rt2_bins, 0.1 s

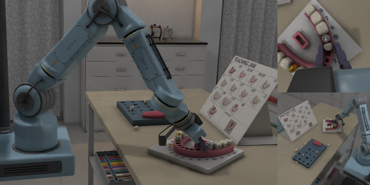R 558 -279 57, 62 1 -79, 1 -100 0, 27. Base. Camera 41 -1372 494, 26 94 -23, 96 -26 3

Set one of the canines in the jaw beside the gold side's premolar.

0 127 128 131 128 128 128 160 128 128 128
